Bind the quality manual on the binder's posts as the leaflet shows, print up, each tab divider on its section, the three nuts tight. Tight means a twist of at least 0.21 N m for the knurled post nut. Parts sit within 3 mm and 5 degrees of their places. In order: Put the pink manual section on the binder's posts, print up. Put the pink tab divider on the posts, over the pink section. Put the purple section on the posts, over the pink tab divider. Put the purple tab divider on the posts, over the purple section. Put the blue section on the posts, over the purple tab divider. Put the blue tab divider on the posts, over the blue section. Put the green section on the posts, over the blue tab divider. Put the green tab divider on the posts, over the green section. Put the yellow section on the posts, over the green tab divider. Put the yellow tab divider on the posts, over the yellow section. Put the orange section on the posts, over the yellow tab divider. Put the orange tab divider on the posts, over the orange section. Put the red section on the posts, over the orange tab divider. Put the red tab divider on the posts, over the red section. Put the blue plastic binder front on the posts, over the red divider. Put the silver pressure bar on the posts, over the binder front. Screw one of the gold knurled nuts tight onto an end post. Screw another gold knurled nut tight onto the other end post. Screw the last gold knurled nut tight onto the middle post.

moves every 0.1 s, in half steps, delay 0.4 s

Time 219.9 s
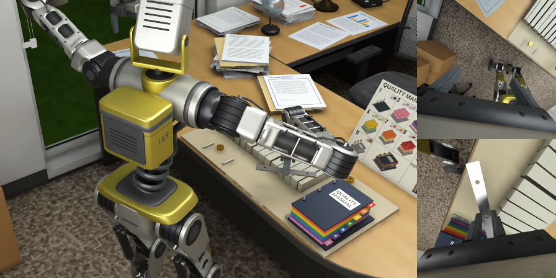C536 R572784591500600500510500600021e589717524 L437702667500600500584500446110e373661638

R551502461499450498500
R526518481500474500500
R507518493500490500500
hold
hold
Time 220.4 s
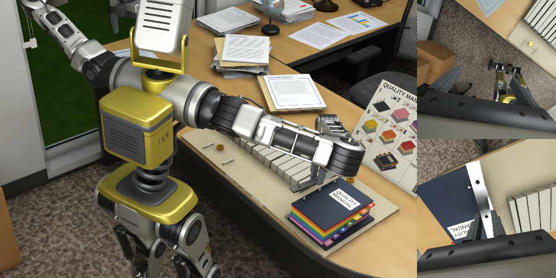C536 R594780574500600500445500583021e587702507 L437702667500600500584500446110e372661638

R500500500
hold
R501506502
R499512503
R498516501
R498514501
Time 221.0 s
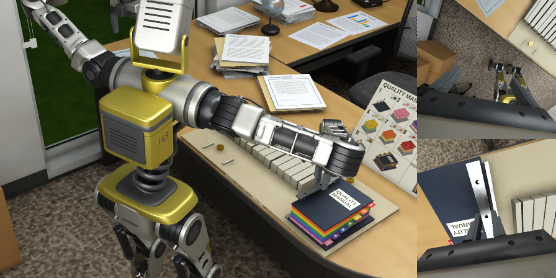C536 R595782573500600500439500579021e586701506 L437702667500600500584500446110e372661638

hold
R500502500
hold
hold
R500504500
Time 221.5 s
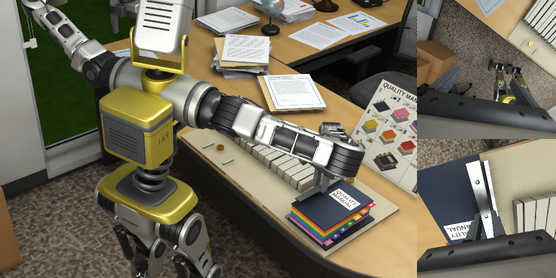C536 R595785573500600500439500579021e587703507 L437702667500600500584500446110e373661638

R500508500
R500512500
R500512500500500500519
hold
hold
hold
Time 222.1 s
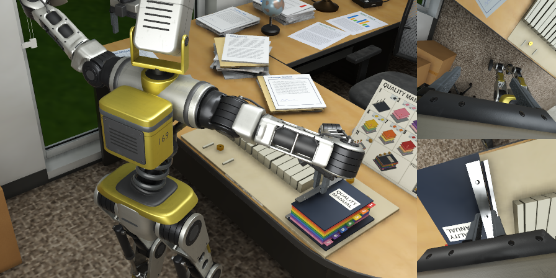C536 R595787573500600500439500579021e587703507 L437702667500600500584500446110e373661638

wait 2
R500484500
R498466504502498499503
R481458519
R458464538500498500500
R440484559498496501500
